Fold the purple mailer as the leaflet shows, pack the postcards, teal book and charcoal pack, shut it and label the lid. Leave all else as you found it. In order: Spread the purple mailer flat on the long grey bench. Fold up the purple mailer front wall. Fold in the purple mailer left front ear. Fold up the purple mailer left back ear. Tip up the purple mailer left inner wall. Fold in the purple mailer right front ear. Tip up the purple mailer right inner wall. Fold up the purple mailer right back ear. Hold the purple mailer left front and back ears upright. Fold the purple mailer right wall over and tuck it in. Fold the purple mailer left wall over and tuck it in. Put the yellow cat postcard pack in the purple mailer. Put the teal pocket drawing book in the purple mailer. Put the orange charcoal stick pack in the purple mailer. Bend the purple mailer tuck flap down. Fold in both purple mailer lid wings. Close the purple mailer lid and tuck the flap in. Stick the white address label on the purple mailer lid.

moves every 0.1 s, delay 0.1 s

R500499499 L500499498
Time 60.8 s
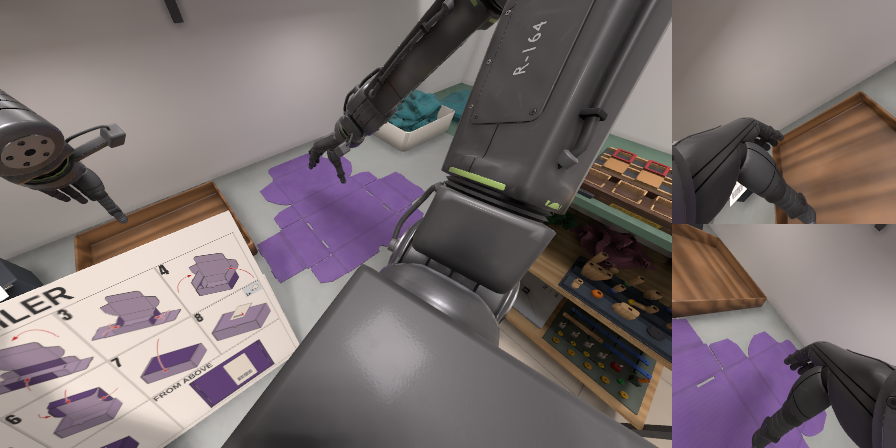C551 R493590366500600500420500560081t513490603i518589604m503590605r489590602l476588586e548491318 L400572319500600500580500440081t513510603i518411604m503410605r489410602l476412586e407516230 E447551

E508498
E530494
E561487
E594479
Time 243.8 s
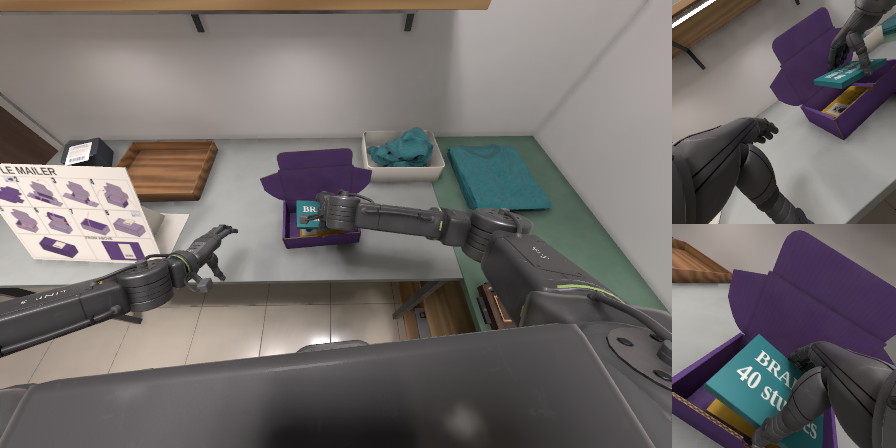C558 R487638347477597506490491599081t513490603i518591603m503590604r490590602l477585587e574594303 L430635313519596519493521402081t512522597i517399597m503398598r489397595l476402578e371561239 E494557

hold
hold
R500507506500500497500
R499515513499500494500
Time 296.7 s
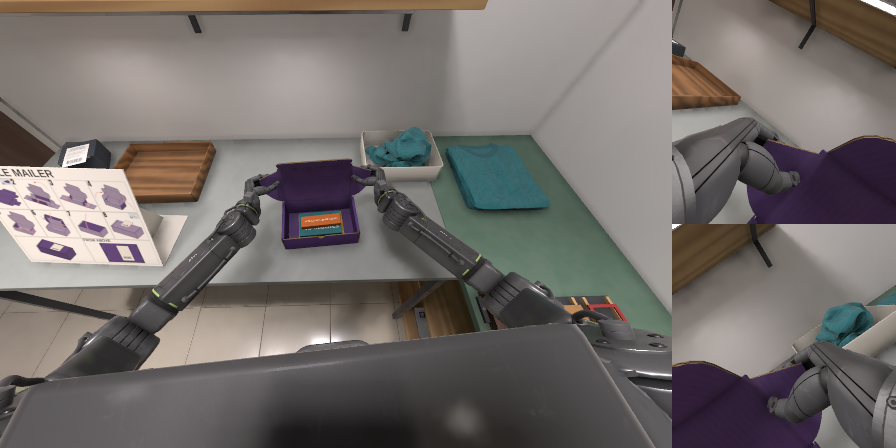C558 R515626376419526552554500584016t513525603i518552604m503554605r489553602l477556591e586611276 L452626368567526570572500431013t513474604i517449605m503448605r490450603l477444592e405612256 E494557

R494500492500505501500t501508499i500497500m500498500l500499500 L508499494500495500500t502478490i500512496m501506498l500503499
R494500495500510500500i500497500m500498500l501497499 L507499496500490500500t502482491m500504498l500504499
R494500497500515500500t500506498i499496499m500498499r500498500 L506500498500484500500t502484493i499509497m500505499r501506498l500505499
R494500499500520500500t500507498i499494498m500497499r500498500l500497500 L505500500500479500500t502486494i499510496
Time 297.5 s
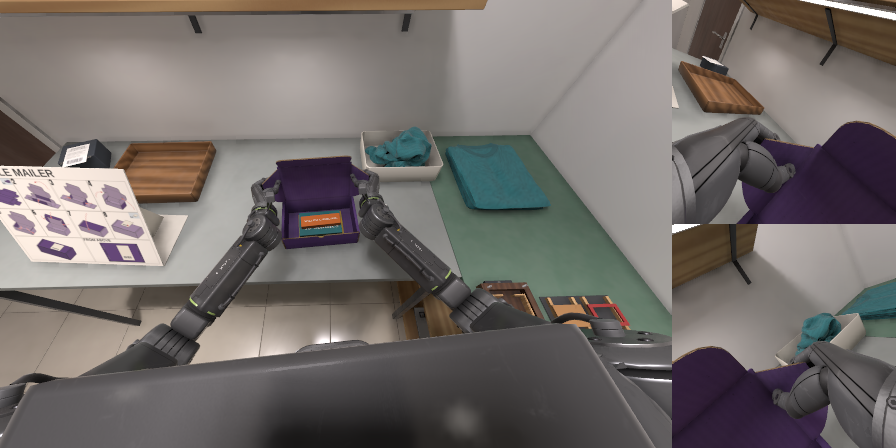C558 R513625375438526574577500564001t513533602i517545604m503548603r489547603l477554592e572620271 L454625368542526587590500456000t513465602i517455604m503454604r490453602l477450591e420620254 E494557

R496501497501524501500t502509497m500498500r501497499 L506500498500477500500t500499500i500501500m500501500e543508508
R500501497501513501500t501503499i500498499m500500499r500499500 L503500498500487500500t500499500r500501500l500500499e521503504
R505500499501501500500t500499500i500501500m500501500r500501500l500502500 L498500498500500500500t500499500i499500500m500499500r500499500l500500499
R509500500500490500500t500498500i500502500m500503500r500502500l500503500 L493500498500510500500t500500499i500499500r500499500l500499500
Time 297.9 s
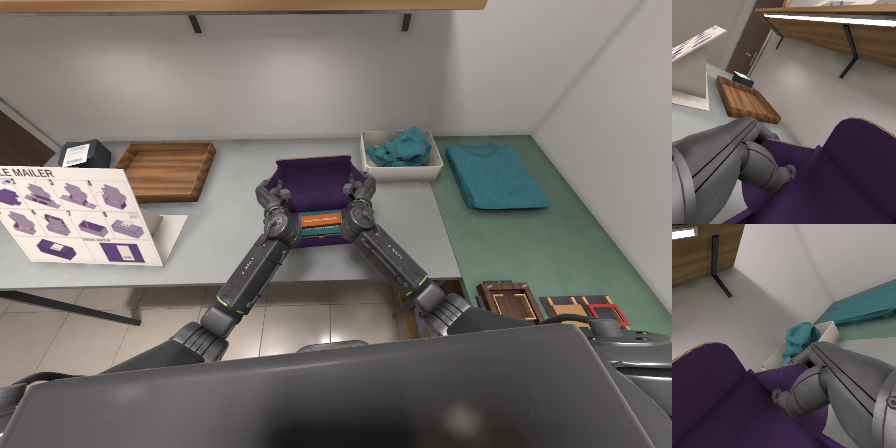C558 R513625374455526585588500547001t513533602i517545604m503547603r490546602l477553592e559623269 L455625368524526594597500475001t513467603i517454605m503453604r490453602l477449591e432623256 E494557

R512500500500484500500i500503500m500503500r500503500l500504500 L490500497500516500500t500501500i500498500m500498500r500498500l500498500
R517499499500482500500t499499499i500503500m500504500r500504500l500503500 L484499495500518500500t500501500i500497500m500497500r500497500l500497500
R522499498500481500500t499497500i500507501m500506501r500506500l500506500 L479499493500519500500t499504500i500494500m500494500r500494500l500497500
R527499497500481500500t499489500i500515501m500512501r500515500l500510500e555481501 L474498491500519500500t499512500i500486500m500488501r500491500l500492500
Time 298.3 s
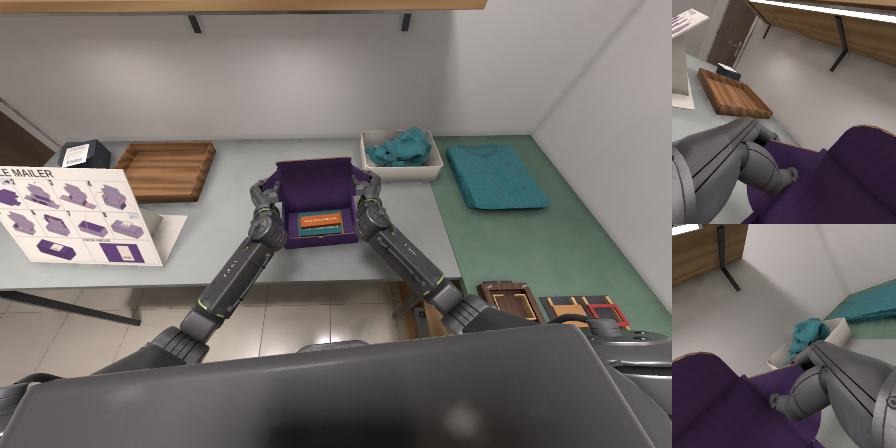C558 R516626374442526577580500560010t513527603i517549604m503550603r490550602l477557592e567622268 L452626367539526588592500460007t513471604i517451605m503451604r490450602l477446591e424622253 E494557

R528498496500481499500t500479501i500519501m500514501r500519500l500511500 L473498490500519500500t499520500i500483501m500487501r500487500l500483500
R526497496499482494500t500478501i500520501m500517501r500516500l500516499 L475497490498518505500t500523501i500481501m500484501r500484500l499480500
R522496496499484487500t500485501i500514501m500515501r500514500 L479496491496516512500i500485500m500483500r500482500l500484499e449467500
R520495497498485482500i500508500 L482495492494515517500r500488500
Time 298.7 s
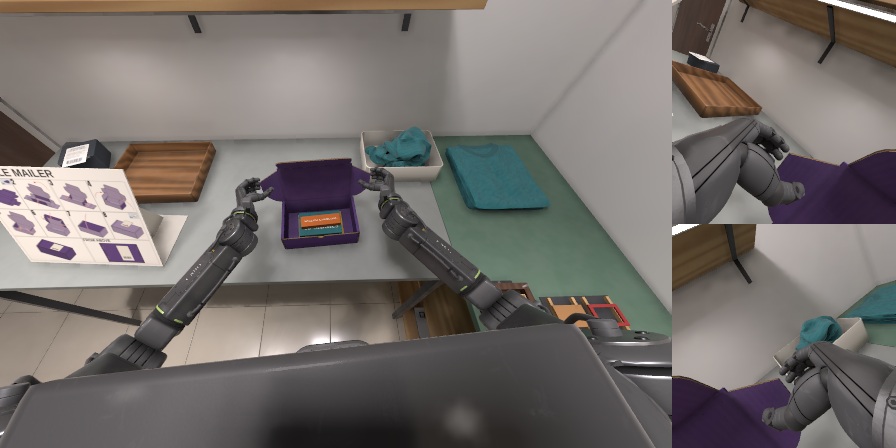C558 R524625373428528564566498575049t512507604i518570605m503568605r490569602l477573592e584616269 L444625364555528579582502442046t512491604i517431606m503435605r490434602l476427592e408616249 E494557

R518495497498486479500m500505500 L483495493493514520500r500492500
R517495498498486478500m500502500 L484495493493513521500i500498500r500497500
R516496497498487478500 L485495494493513521500
R515495498499488477500 L486495495494512522500
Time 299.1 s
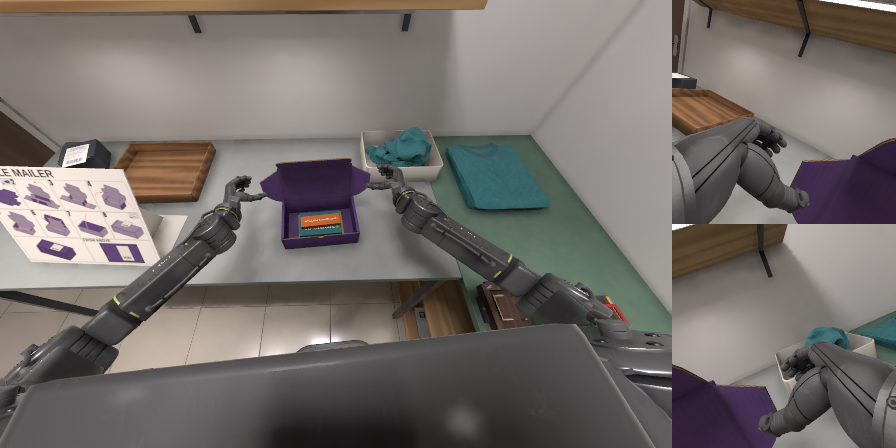C558 R529625372427545552552487584060t512503604i518575605m503575605r489576603l477577591e597605273 L440624361558545568571513430060t512497604i517425605m503425605r490424602l477422591e394605251 E494557

R512495500500489477500 L488495497495512522500
R508495504502491476500 L492495502497509523500
R502495507504493476500e505479519 L496495507499507524500
R499494510506495476500e499484520 L499495510500505525500
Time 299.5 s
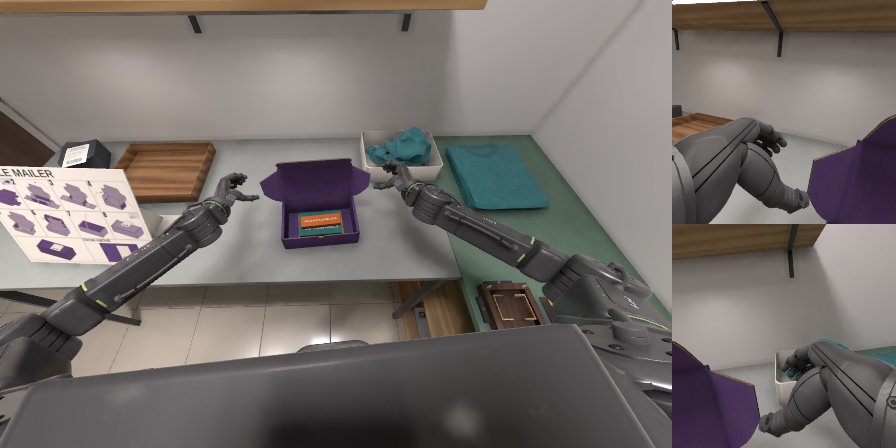C558 R533624372436562545537475589060t512503604i518576605m503575605r489576603l477577591e604594278 L436624361552562558557525422060t512497604i517424605m503425605r490424602l477422591e386594254 E494557

R496494511508495476500 L501495511501505526500
R495495511508495476500 L502494512502504526500
R494495511508495476500 L503494512502505526500e504492520
R494495511508496476500 L504495512502504525500e505493520
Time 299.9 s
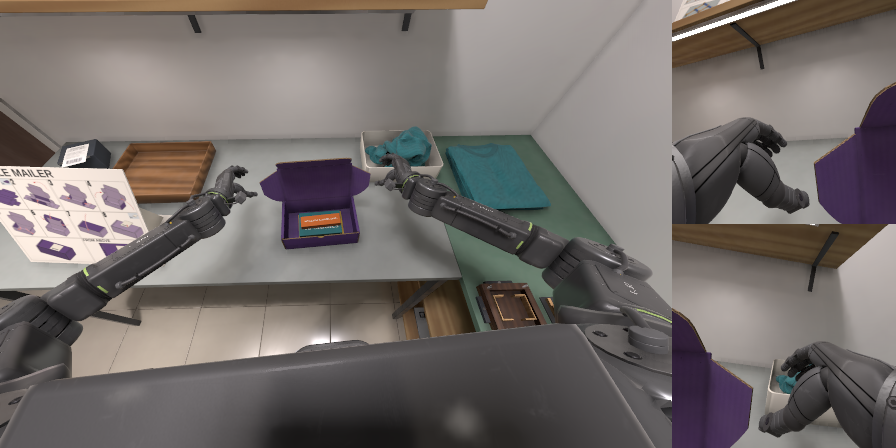C558 R532623376451574547524460588060t512503604i518576605m503575605r489576603l477577591e604590284 L436623365536574557544540420060t512497604i517424605m503425605r490424602l477422591e386591259 E494557

R494495511508496475500 L504496512502504525500
R494496511508496475500 L504496512502504525500
R494496510508496476500 L503496511502504525500
R495497507506497483500 L503497508502503519500
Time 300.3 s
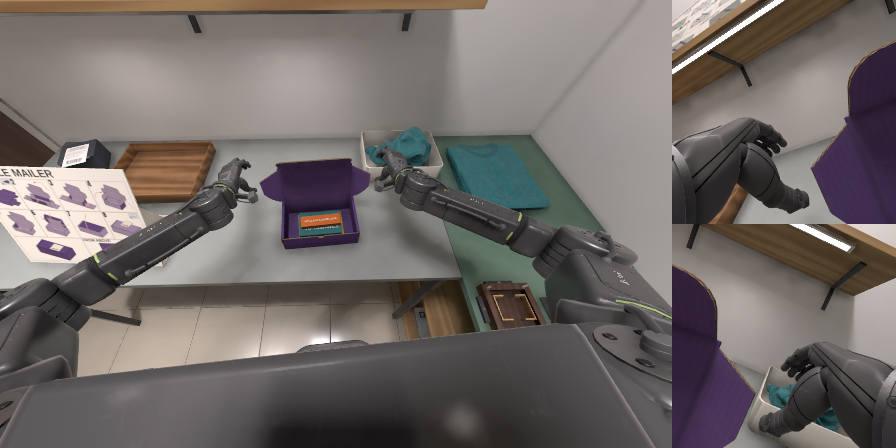C558 R531622380470580552507448585060t512503604i518576605m503575605r489576603l477577591e601589289 L436622369517580557527552419060t512497604i517424605m503425605r490424602l477422591e388589265 E494557

R497497504504498490500
hold
hold
hold
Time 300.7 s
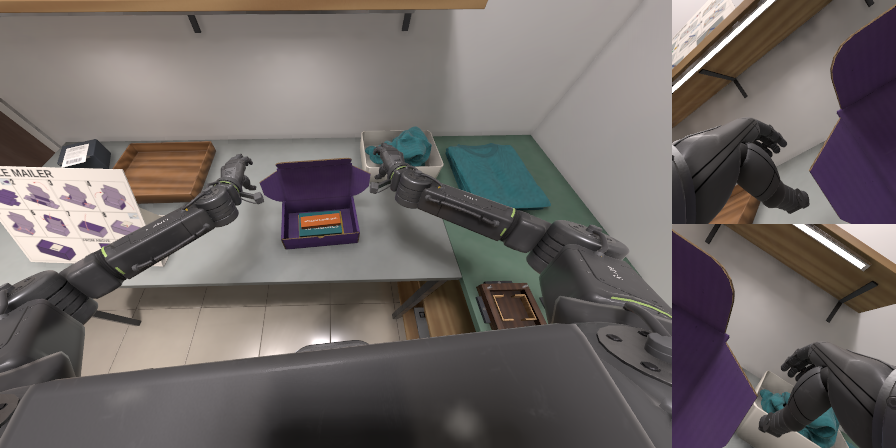C558 R530621382478581555499444583060t512503604i518576605m503575605r489576603l477577591e599588291 L436621370508581558519556419060t512497604i517424605m503425605r490424602l477422591e389589268 E494557

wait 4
R499499498 L501499499
hold
hold
hold
R491499496500501500500 L510499500500501500500
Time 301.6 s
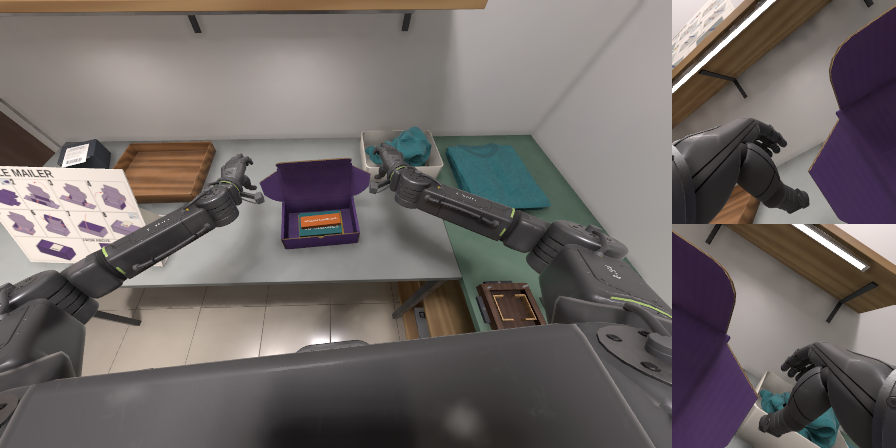C558 R530621382478581555499444583060t512503604i518576605m503575605r489576603l477577591e599588291 L437621371508581558519556419060t512497604i517424605m503425605r490424602l477422591e389589268 E494557

R483499491500502500500 L519499499
R479498484500504500500 L524498492500499500500
R480498478500506500500e490509503 L524498485500496500500
R480497476500507500500 L525497482500494500500e511510505
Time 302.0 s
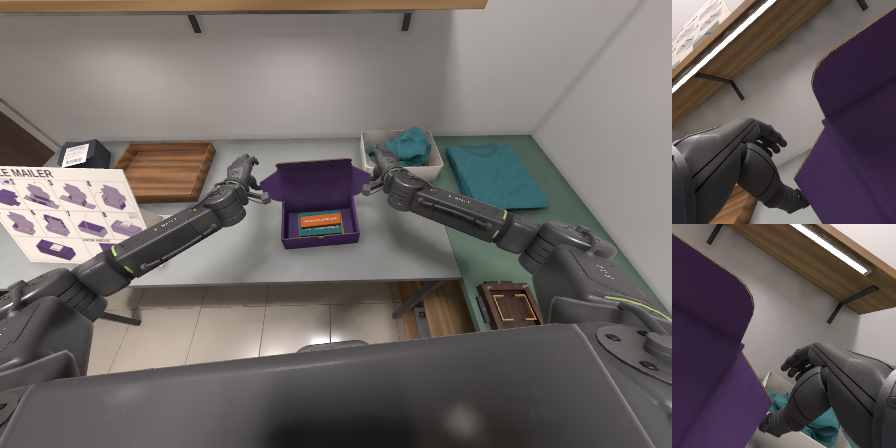C558 R525621379480581555501444583060t511503604i518576605m503575605r489576603l477577591e597590292 L442621370508581558519556419060t511497604i517424605m503425605r490424602l477422591e391590269 E494557

R477497477500508500500t503500500 L527497483500492500500e516512509
R474498482500509500500t505500500 L529497489500491500500t504500500e521513513
R472499487499507501500 L529498494500493499500t505500500e523513515
R477499494495500503500t506500501 L524499499496500496500t506500500
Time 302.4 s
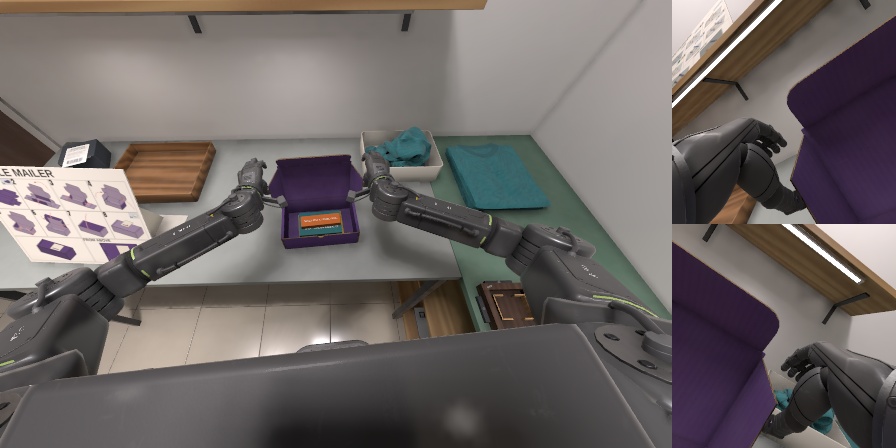C558 R519620373485581557508444582059t509503604i518576605m503575605r489576603l477577591e592593293 L449620366503581558525556421060t509497604i517424605m503425605r490424602l477422591e395594272 E494557

R484500499491492506500t506499501 L516500502493508492500t506500501
R490500502488485508500 L509500504489515490500t505500501
R493500503486481509500t503502500i500498500m500498500r500498500l500498501 L506500504488518488500t503498501i500501500r500502500l500502501
R494499502486480509500t501506500i500497500 L505499504488520488500t501493500i500503500m500501500
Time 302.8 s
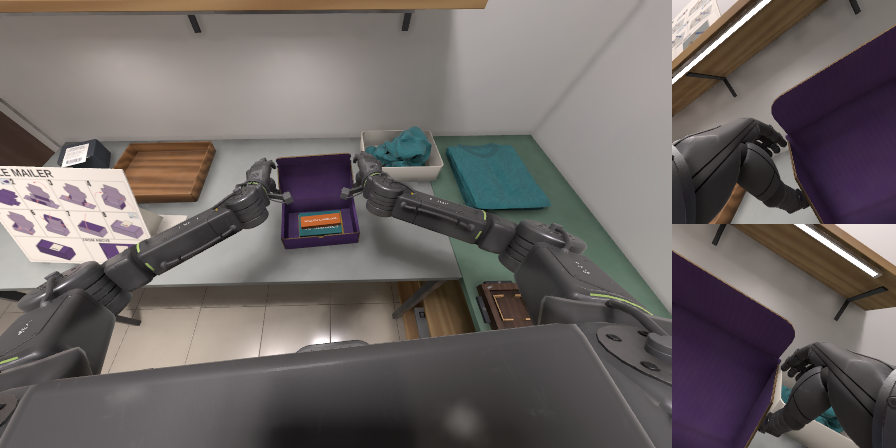C558 R513621372476585547504452588061t513502605i518575605m503575605r489576603l477577591e590593295 L455621366513585551522547415060t513497605i517424605m503425605r490424602l477423591e397594274 E494557

R494498503486479509500t501514500i500493501m500496500 L506499504488521488500t500487499i500506500m500503500
R494498502487478509500t501522498i500488500m500494499 L506498503489522489500t501481498i500509500m500505500
R493498501487477509500t501499500i501501500m500501500 L507498502489522489500t502487499i501507500m500503500r500505500l500504500
R493499501488477508500t502492499 L506498503490523489500i500506500m500505500r500507500l500506500e492464515
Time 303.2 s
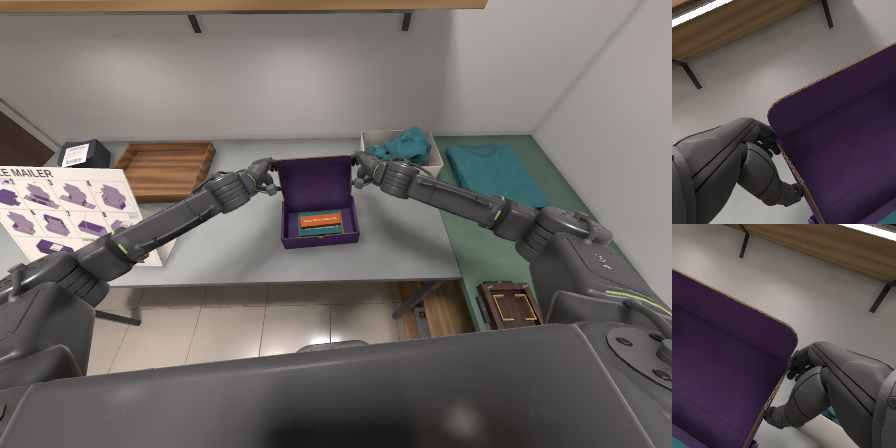C558 R511621372459588526486466593041t511516604i517568606m503570605r490574603l477575592e594586297 L458621367534588533506534406043t511485604i517431605m503428605r490426602l477425592e392587275 E494557

R493498500488478508500t503491500i501503499m500499500r500496500l500497500 L506498502490522489500t502496500i500504500m500505500r500509500l499506500
R494499499489479507500t504495500i500498500m500497500 L504498500491521491500t502500500i500501500m500503500r500504500
R497499497491481506500t505498500 L503498498492519493500t502505501i500498500m501500500r500499500l500499500e501465519
R499499497492482504500 L502499497493519494500t502508501i500496500m500498500r500496500l500497500
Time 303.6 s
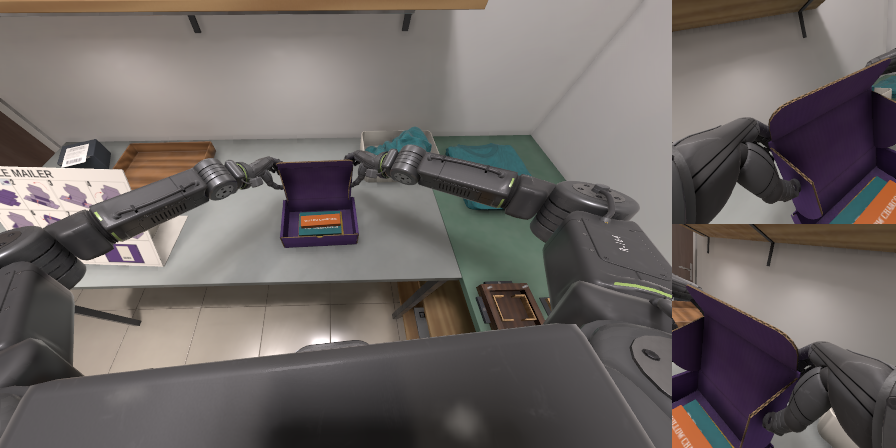C558 R508622371449586503465476591052t510506604i518571605m503570605r490571603l477572592e596575301 L460622366549586513485523404037t510483604i517434605m503433605r490434602l476431592e390576279 E494557

R499499496492481504500t505501500 L503500495493520494500
R498499494493481504500t505503501 L505499494494519494500t503506500l500499500
R496498494t504504501 L505499494496514495500t504504500
Rt504504501 Lt504503500
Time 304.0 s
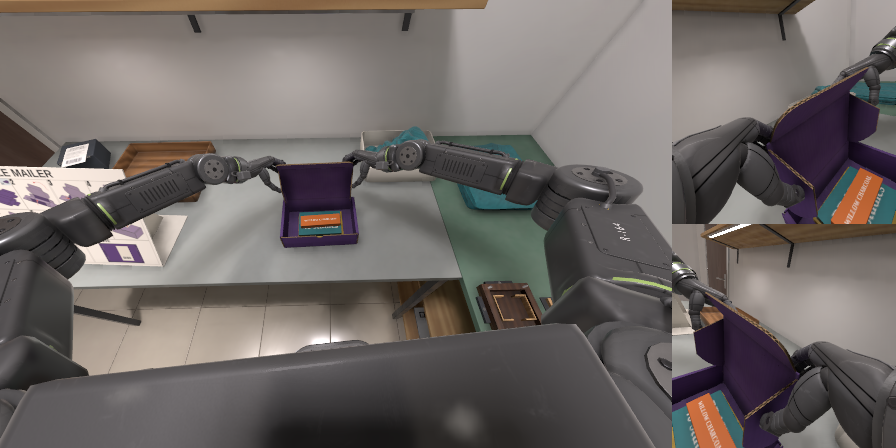C558 R508622370448584485448482584052t513505604i518570606m503570605r490570603l477572592e593570305 L461622365554584496467517407048t510492604i517431605m503431605r490430602l477428592e391572282 E494557

Rt503504500
R499498497t503504500 Lt504499500
Rt503504500 Lt504498500
Rt503504500 Lt504497500
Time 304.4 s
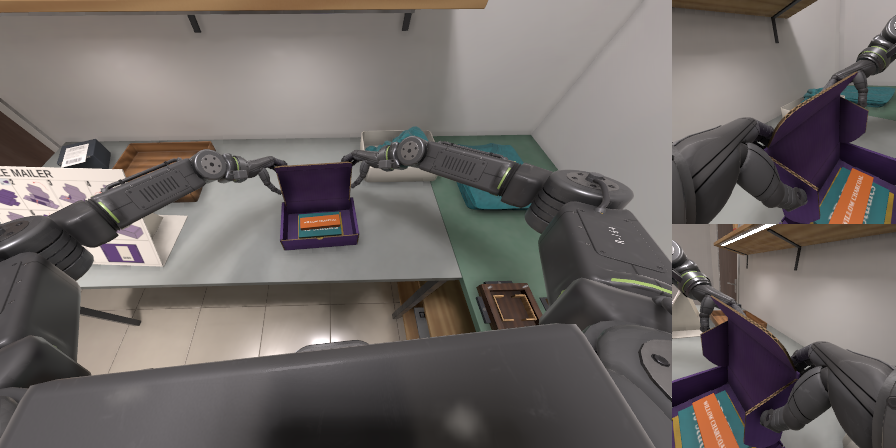C558 R507622369447583482445482582050t513507605i518570606m503570605r490570603l477572592e593573304 L461622364556583493463517409051t512494604i517431605m503431605r490430602l477428592e392574282 E494557

L501499499t504497500
Rt502504500 Lt504496500
hold
hold
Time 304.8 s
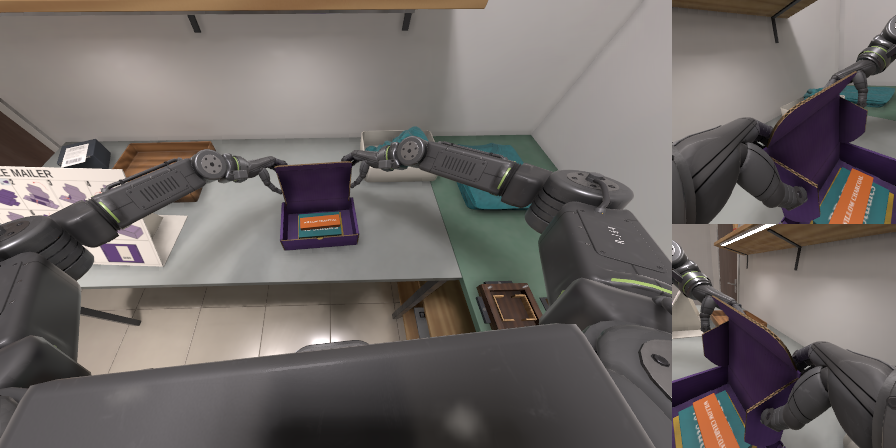C558 R507622369447583482445482582048t513509605i518570606m503570605r490570603l477572592e593573304 L461622364556583493463517409049t513493604i517431605m503431605r490430602l477428592e392574282 E494557

Lt503496500
hold
Re498506499
Re497516496
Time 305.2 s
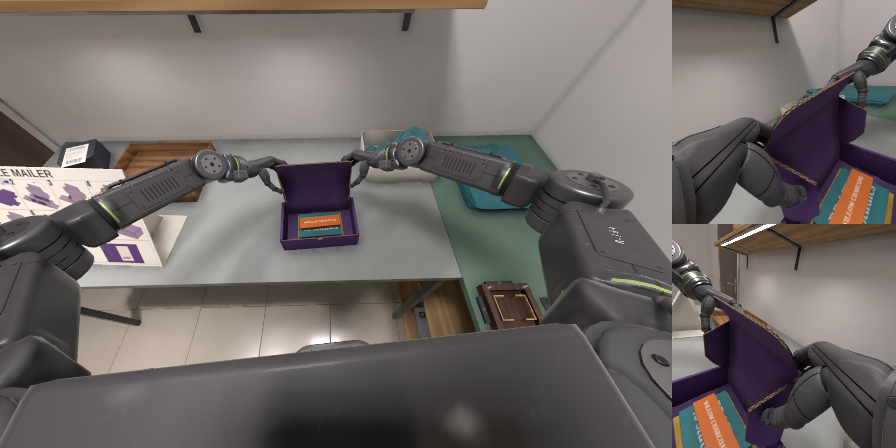C558 R507622369447583482445482582047t513510605i518570606m503570605r490570603l477572592e593573304 L461622364556583493463517409048t513491604i517431605m503431605r490430602l477428592e392574282 E494557

Re495526493 Lt503497501
Re493532490
R500499499500500500500e490535489
Rt502501500e488536488
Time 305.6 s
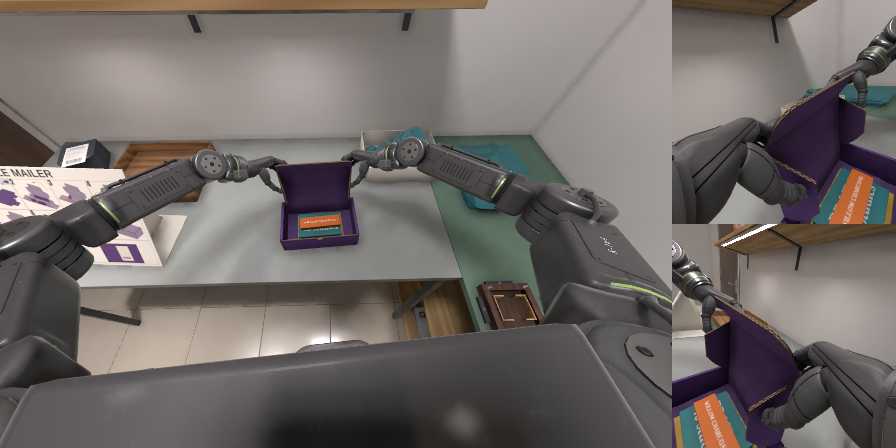C558 R507622369447583482445482581047t513510605i518570606m503570605r490570603l477572592e592578302 L461622364556583493463517409047t513491605i517431605m503431605r490430602l477428592e392574282 E494557

Re485537488
Re482536488 Lt502498500
hold
hold
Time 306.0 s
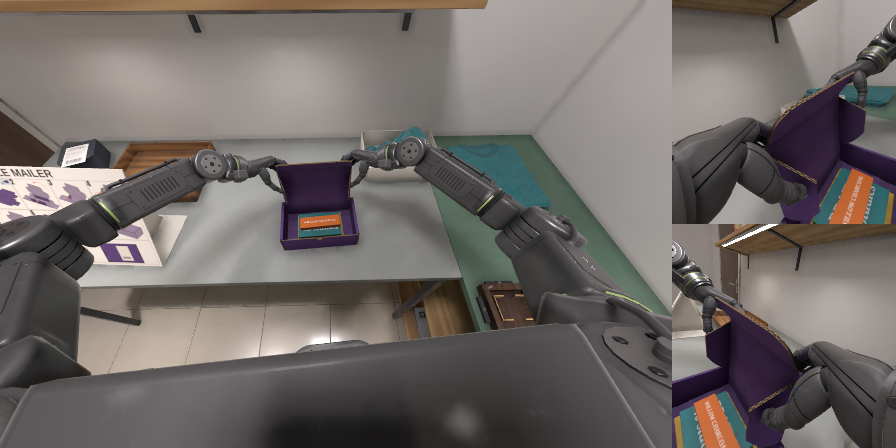C558 R507621369447583482444482581047t513510605i518570606m503570605r490570603l477572592e588589299 L461622364556583493463517409047t513490605i517431605m503431605r490430602l477428592e392574282 E494557

Lt502499499
Rt502501500 Lt501499499
hold
hold
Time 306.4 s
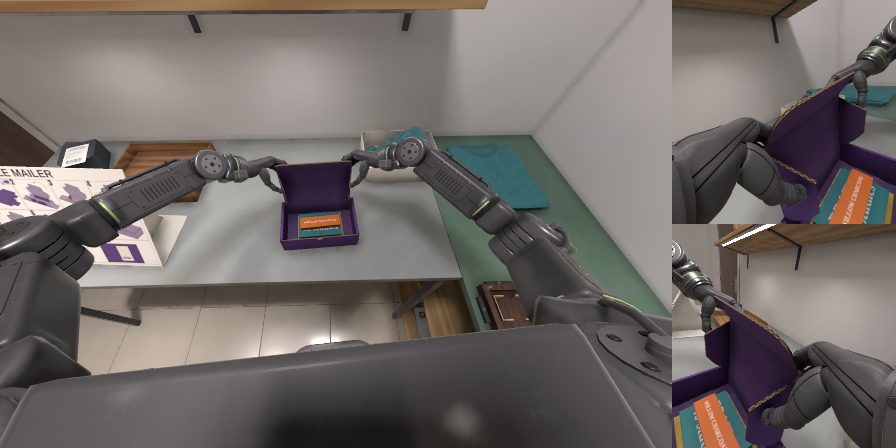C558 R507622369447583482445482581047t513510605i518570606m503570605r490570603l477572592e587593297 L461622364556583493463517409047t513491604i517430605m503431605r490430602l477428592e392574283 E494557

hold
R501504489t501500500i500497500m500497500r500497500l500497500 L499503490t500498500r500503500l500503500
R503508480501501501500t500506500m500498500r500494500l500494500 L498508481501501500500t500491500i500504500m500502500r500506500l500506500
R504512472505501501500t500508500i500497500 L499512473505501500500
R504514470509501501500t500509500i500496500m500499500r500496500l500496500 L500514470510501501500i500504500
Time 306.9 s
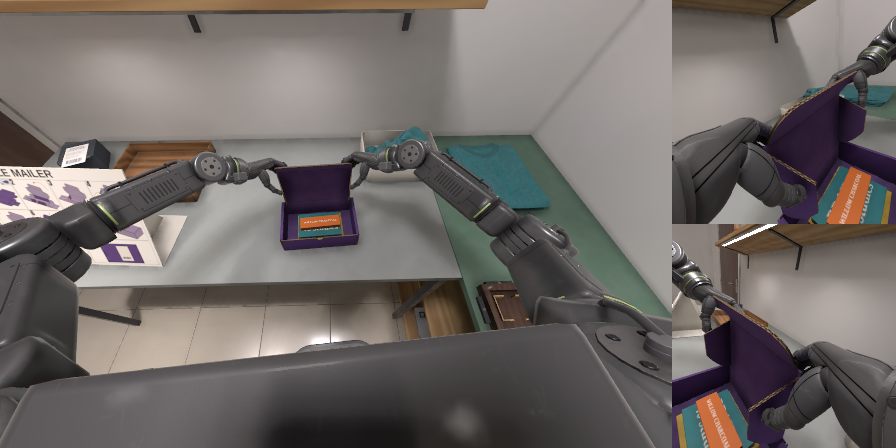C558 R507623367447583482445482581045t513510604i518568606m503568605r490568603l477569592e588593296 L461623362556583493463517409046t513490604i517431605m503431605r490433602l477431592e391574281 E494557

R503517470514501501500t501507499i500495499m500498499r500497500l500497500 L501517470514501501500t501493500i500506500m500502500r500503500l500502500
R502520472516500502500t501506499i500493499m500497500r500497500l500497500 L502520472517500502500t500493499i500507500m500503500l500502500
R503523475518500502500t501507499m500497500l500497500 L501523475518500502500t501492499i500508500m500504500r500502500l500503500
R504525477518499502500t500503500i500496500l500499500 L501524478518501502500t500496500i500505500m500502500l500502500
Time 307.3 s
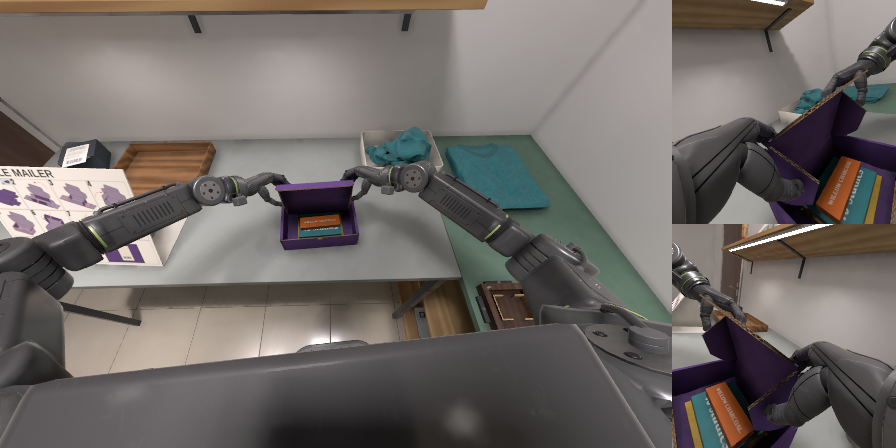C558 R508627359445584493446471579039t513515604i518567605m503566605r490563603l477564592e594597288 L461628354555584503462528412039t513484604i517432605m503434605r490437602l477435592e387577275 E494557

R505524481517496500500t500501500i500500501m500501500r500501500l500501500 L500523481517505503500t501500500i500501500m500499500r500499500l500499500
R506522485516492498500t500498500i500502500m500503500r500502500l500502500 L498521484515509504500t500503500i500498500m500497500l500498500
R507518489514486496500t500497500i500503500m500504500r500503500l500503500 L495518487512514506500t500503500i500497500m500496500r500497500l500497500
R507514491512483495500t500497500i500502500m500503500r500503500l500503500 L494514489510517507500t500503500i500497500m500496500r500497500l500496500
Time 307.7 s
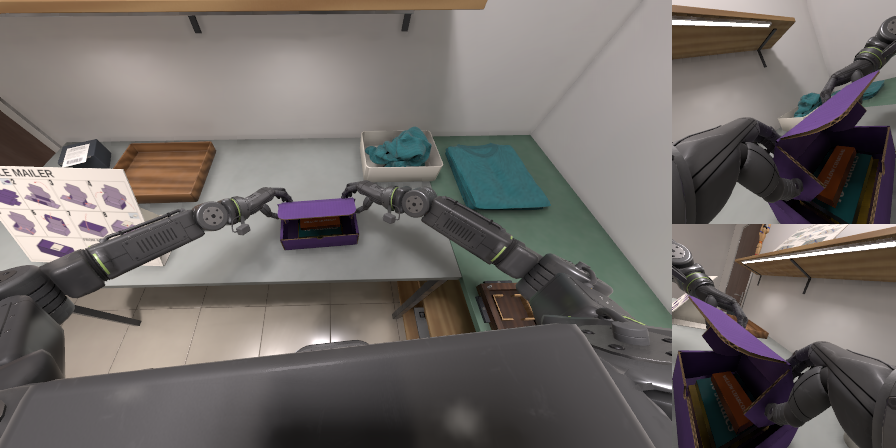C558 R510634353445583507444457571039t512515604i518568606m503566605r490563603l477564592e598600281 L461634349553583517458543420038t512484604i518432606m503434605r490437602l477436592e386585267 E494557

R506508494508486496500t500497500i500502500m500503500r500504500l500504500 L495509492507514506500t501503500i500497500m500496500r500496500l500496500
Rt500493500i500504500m500505500r500507500l500507500 Lt501508500i500495500m500495500r500493500l500493500
R501501497502496499500i499503500m500504500r500508500 Lr500492500l500494500
R500500498i499502500 Lt500505500i500498500m500498500
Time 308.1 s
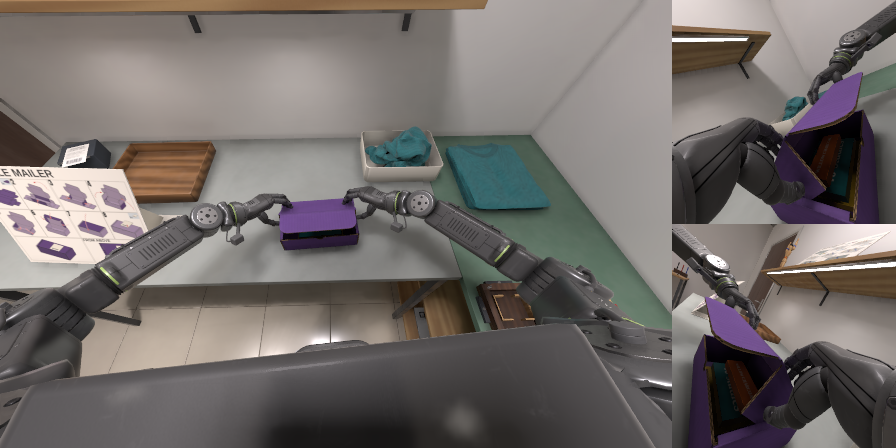C558 R512638351447585507432453557048t512511604i518573605m503570605r490568603l477569592e598601279 L459638346550585517444546432049t513489604i518426605m503429605r490433602l477430592e388593262 E494557

Ll500498500
Rl500501500
L500498501499500500500t500504500i500498500m500497500r500497500l500497499
Ri500499500l500501500 L497493506495498498500t500509500i500492500m500491500r500491500l500493497
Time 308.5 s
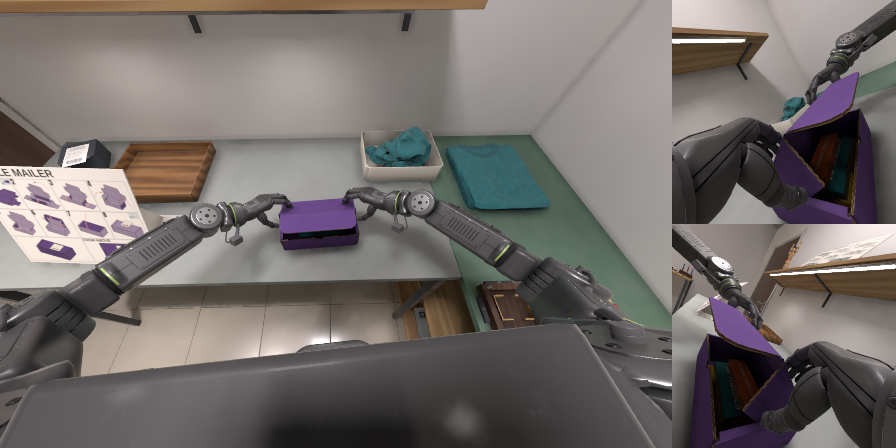C558 R512638351447585507431453555055t512507604i517576605m503572605r489573603l477574592e598601279 L459638346550585517443546432056t513494604i518423605m503427605r490427602l477425592e388593262 E494557

Rl500501500 L493488513490495496500t500510500i500491500m500490500r500490500
L492487518485492495500
Ri501498500 L493490519482490494500i500501500l499495498
L496493519480489493500
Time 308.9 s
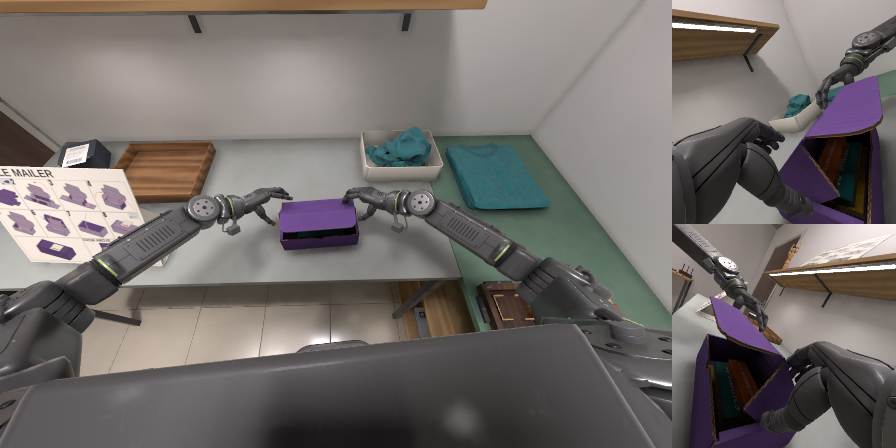C558 R512638351447585507431453555055t512506604i517576605m503572605r489573603l477575592e598601279 L457635350552585510448541425076t513504604i518414605m503418605r489417603l477420590e388591264 E494557

Ri501497500 L496495518479489492500
L497495518478489492500
L497495518478489492500
Ri500497501 L497496517478489492500
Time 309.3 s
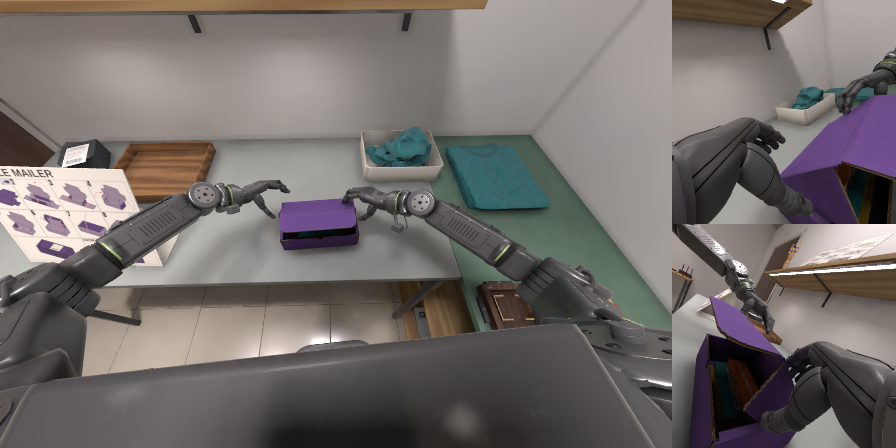C558 R512638351447585507431453555055t512506604i518576605m503572605r489573603l477575592e598601279 L456634355559581497461525412075t513504604i518417605m503417605r489416603l476417588e390588270 E494557

Ri500496501 L497497516478489492500e509490520
L500500514479488492500
L503503513479488493500
L508506512479488493500
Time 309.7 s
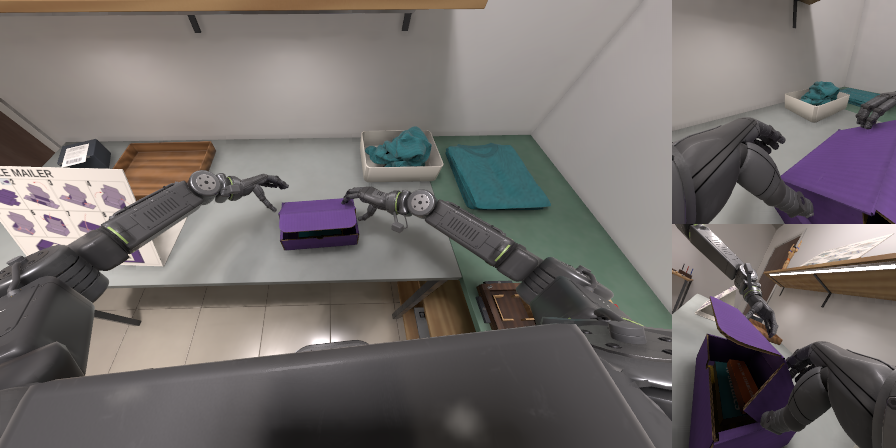C558 R512638351447585507432453555055t512506604i518575606m503572605r490573603l477575592e598601279 L456633360567573486474506404075t513504604i518417605m503417605r489416603l476417588e393585276 E494557

Ri500495500 L510509510479488493500
L513510509479487492500
L514511508479487492500
L514511507479487492500
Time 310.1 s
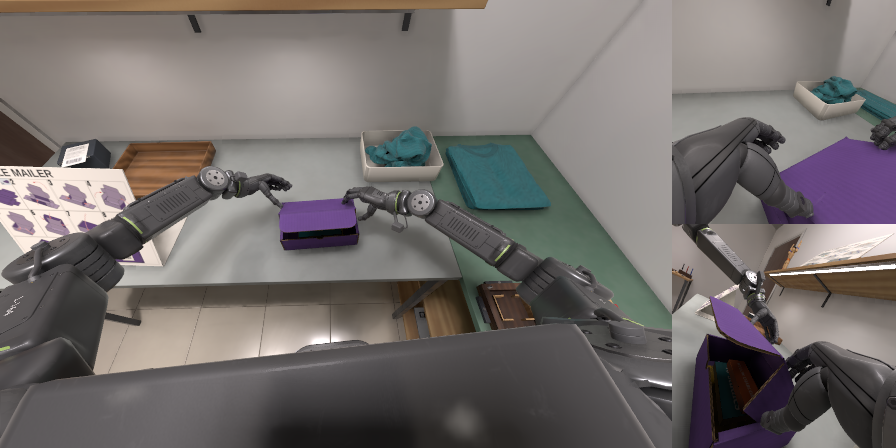C558 R512638351447585507431453555054t512506604i517575605m503572605r489573603l477575592e598601279 L459636363575563480486485402075t513504604i518417605m503417605r489416603l476417588e397584282 E494557

L515511506479488493500
L513512504479489494500
R502497499t501503500i500498500m500497500r500498500l500497500 L510514500478491496500
R508484503499503501500t501506500i500499500m500495500r500496500l500495500 L507516496477494497500
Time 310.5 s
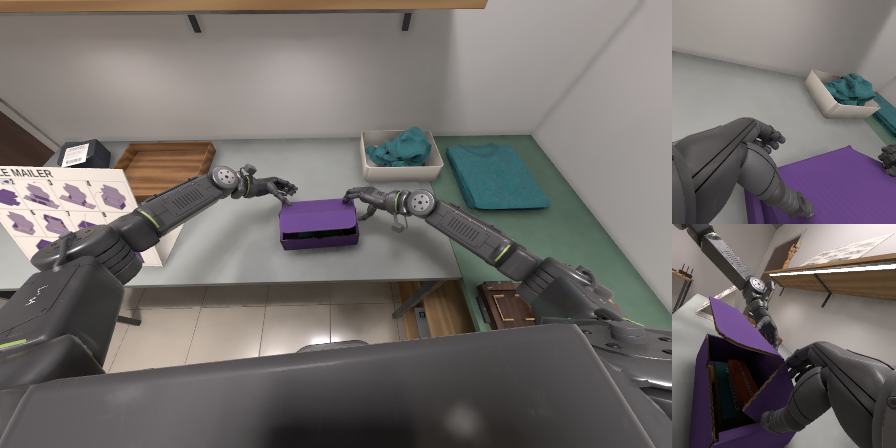C558 R512638351447585507431453555054t512506604i517574605m503572605r489573603l477575592e598601279 L464639365583551476496463407075t513504604i518417605m503417605r489416603l476417588e402585286 E494557

R515468506497506502500i501500500r500496500 L504516492477497499500
R519455503495512505500t500505500i500501500m500495500r500495500l500496500 L502512492483499500500
R519449495493516507500t500504500i500501500m500495500r500495500l500495500
R514449485493519508500t500504500m500495500r500495500l500495500 L501503496496500501500t496499500
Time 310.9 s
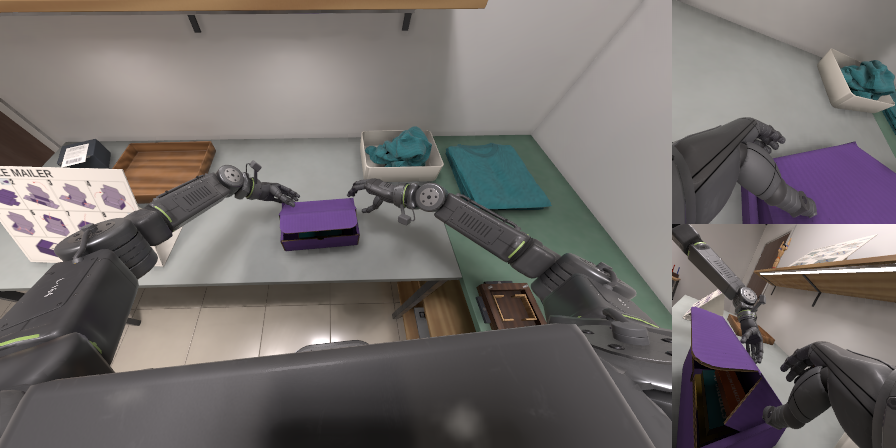C558 R516629352446584508437453562045t513513604i518575605m503567605r490568603l477569592e602597279 L465644364585543469499443418076t516506604i518417605m503417605r489416603l476417588e407585289 E494557

R506452474493520507500t500503500m500495500r500495500l500495500 Lt495498500
R492460461493520503500t500503500m500495500r500494500l500495500
R480468450494520498500t500503500m500495500r500494499l500495500e489535468 Lt494498500
R473474445495521495500t500503500m500495500r500494499l500495500e473548471 Lt494497500
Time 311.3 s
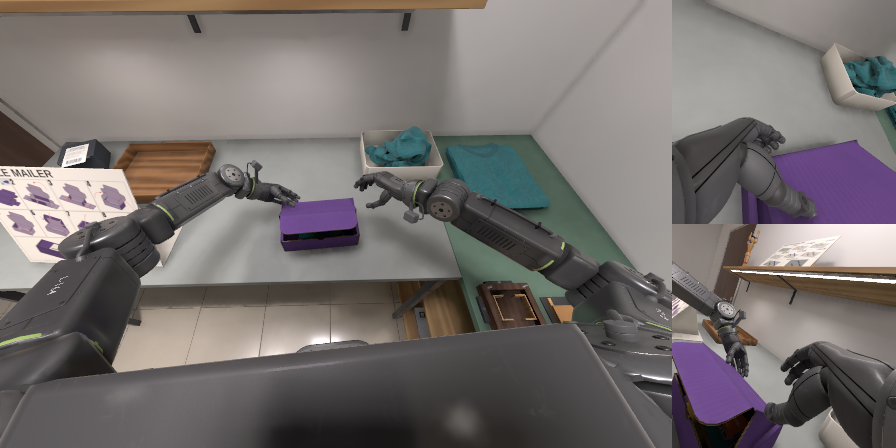C558 R517615344444582513453456577039t513516604i518575605m503560605r490561603l477562592e610591273 L465644364585542468499440420076t515506604i518417605m503417605r489416603l476417588e408585290 E494557

R470480445496522494500t500503500m500495500r500494500l500495500e461553477 Lt493497501
R464494451497520496500t500503500m500495500l500495500
R456510457497516498500t500504500m500495500r500495500l500495500 Lt493497500
R449522462497512499500m500495500r500495500l500495500 Lt493497500
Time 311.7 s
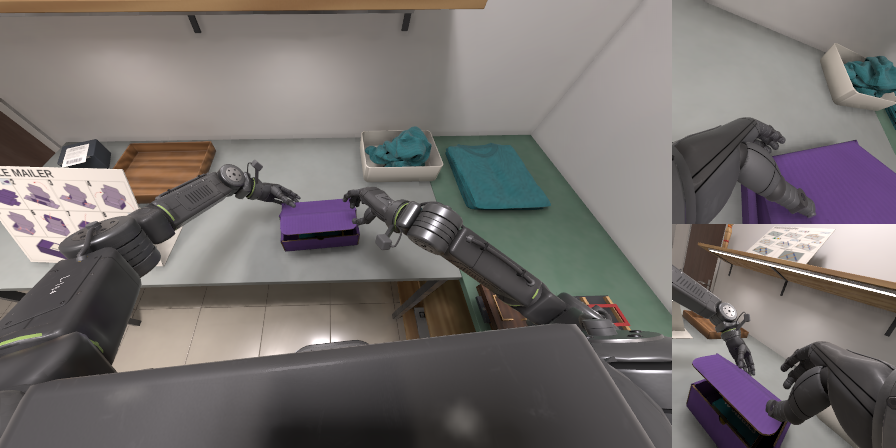C558 R507611328453586520469462587032t513520604i518575605m503554605r490555602l477556592e600606265 L465644364585542468499440420075t514505605i518417605m503417605r489416603l476417588e408585291 E494557

R446527463498510499500t499504500m500495500r500495500l500495500 Lt493497499
R445528464498509499500t499504500m500495500r500495500l500495500 Lt492497500
R444529466498509499500t500504500r500496500e436528468
R442529478t500504500e439520479 Lt492496500
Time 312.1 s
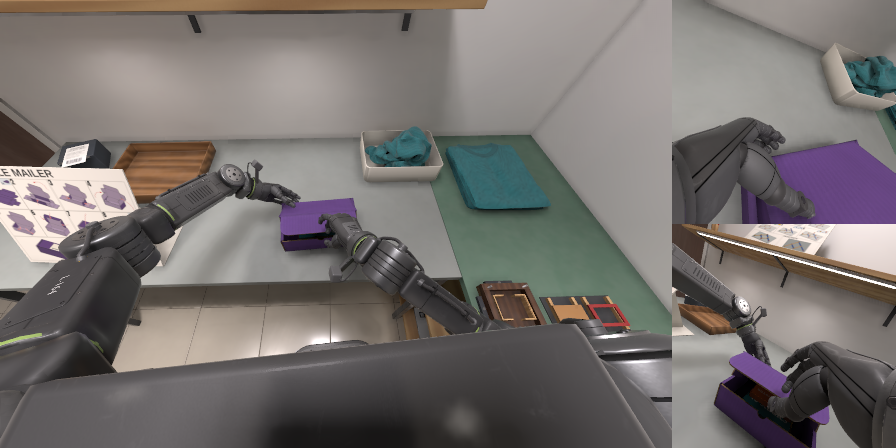C558 R491619316456587523479465591025t512524604i518575605m503548605r490549602l477550592e579621256 L466644364585542468500440420076t514505605i518417605m503417605r489416603l476417588e408585291 E494557

R442528491t500504500e445513491
R457520500t500504500e461507500
R475511502t500504500e478503502
Rt500501500i500499500r500507500l500506500e492501502
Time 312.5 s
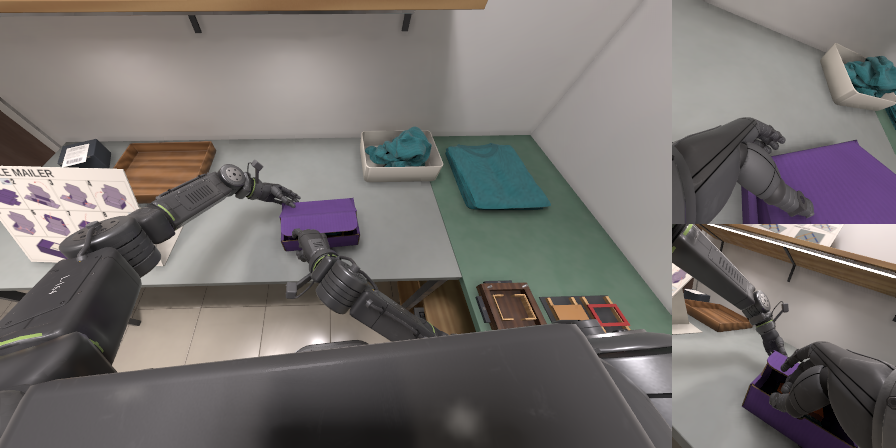C558 R475628313457587524483466592019t513529604i518575605m503547605r490547602l477549592e562627251 L466644364585542468500440420075t513504605i518417605m503417605r489416603l476417588e409585291 E494557

Rt501508497i500494500m500497499r500508500l500508500
R500500499t500501500i500498500m500499500r500499500l500499500 Lt493497499
Rt500501500i500495500
Ri500495500m500501501
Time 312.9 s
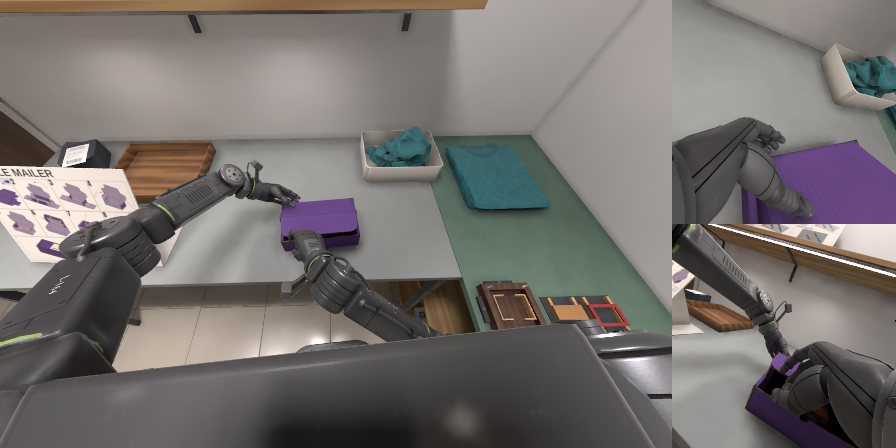C558 R473628314457587524483466592013t513533603i518571605m503545605r489551603l477553592e560627251 L466644364585543468500440420075t512504604i518417605m503417605r489416603l476417588e409585291 E494557

hold
Ri500495500m500501500 Lt494497500
Ri500495500
Ri500495500 Lt494497501
